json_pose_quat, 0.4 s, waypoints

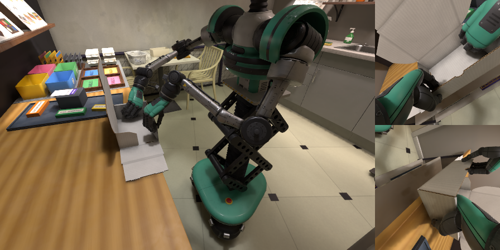R 577 -142 844, 69 -11 -72, -8 97 -22, 4, tips 17 38 123, 22 57 124, 4 56 123, -12 52 120, -28 58 109. L 474 47 873, -2 1 -100, -100 -6 1, 4, tips 13 -39 122, 20 -58 124, 4 -58 123, -13 -57 122, -28 -59 109. Base. Camera 543 657 1291, -27 -78 -57, -94 33 0
{"right": {"position": [0.577, -0.142, 0.844], "rotation": [0.364, -0.079, 0.924, -0.089], "gripper": 0.004, "thumb": [0.017, 0.038, 0.123], "index": [0.022, 0.057, 0.124], "middle": [0.004, 0.056, 0.123], "ring": [-0.012, 0.052, 0.120], "little": [-0.028, 0.058, 0.109]}, "left": {"position": [0.474, 0.047, 0.873], "rotation": [0.001, 0.726, -0.687, -0.009], "gripper": 0.004, "thumb": [0.013, -0.039, 0.122], "index": [0.020, -0.058, 0.124], "middle": [0.004, -0.058, 0.123], "ring": [-0.013, -0.057, 0.122], "little": [-0.028, -0.059, 0.109]}, "base": [0.000, 0.000, 0.000]}

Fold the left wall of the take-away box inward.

{"right": {"position": [0.576, -0.140, 0.841], "rotation": [0.368, -0.081, 0.921, -0.095], "gripper": 0.000, "thumb": [0.010, 0.069, 0.107], "index": [0.021, 0.041, 0.117], "middle": [0.004, 0.053, 0.122], "ring": [-0.012, 0.051, 0.120], "little": [-0.028, 0.059, 0.109]}, "left": {"position": [0.480, 0.050, 0.874], "rotation": [0.003, 0.723, -0.690, -0.008], "thumb": [0.013, -0.038, 0.121], "index": [0.020, -0.057, 0.123], "middle": [0.004, -0.057, 0.123], "ring": [-0.013, -0.056, 0.122], "little": [-0.028, -0.060, 0.109]}}
